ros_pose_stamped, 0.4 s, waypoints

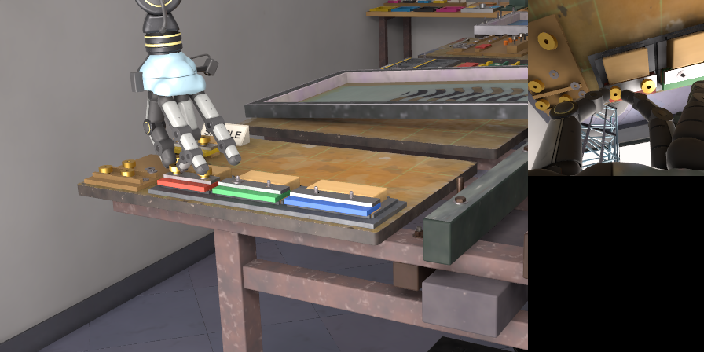R 466 135 58, 1 -2 -100, 42 -90 3, 17, tips 0 -22 175, 30 123 159, 0 18 177, -30 120 161. Base. Camera 295 -1281 431, 21 94 -28, 97 -24 -6
pose: {position: {x: 0.4664, y: 0.1346, z: 0.0575}, orientation: {x: 0.976, y: 0.218, z: 0.005, w: 0.012}}
gripper: {position: 0.0167}
thumb: {thumb_x: 0.0000, thumb_y: -0.0218, thumb_z: 0.1750}
index: {index_x: 0.0303, index_y: 0.1226, index_z: 0.1589}
middle: {middle_x: 0.0000, middle_y: 0.0182, middle_z: 0.1775}
ring: {ring_x: -0.0303, ring_y: 0.1198, ring_z: 0.1613}
base: {forward: 0.0000, left: 0.0000, turn_left: 0.000}

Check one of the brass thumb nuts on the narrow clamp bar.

pose: {position: {x: 0.4660, y: 0.1354, z: 0.0571}, orientation: {x: 0.999, y: 0.046, z: 0.004, w: 0.012}}
gripper: {position: 0.0000}
thumb: {thumb_x: 0.0000, thumb_y: -0.0059, thumb_z: 0.1701}
index: {index_x: 0.0303, index_y: 0.1098, index_z: 0.1687}
middle: {middle_x: 0.0000, middle_y: -0.0057, middle_z: 0.1676}
ring: {ring_x: -0.0303, ring_y: 0.1112, ring_z: 0.1683}
base: {forward: 0.0001, left: 0.0000, turn_left: 0.000}
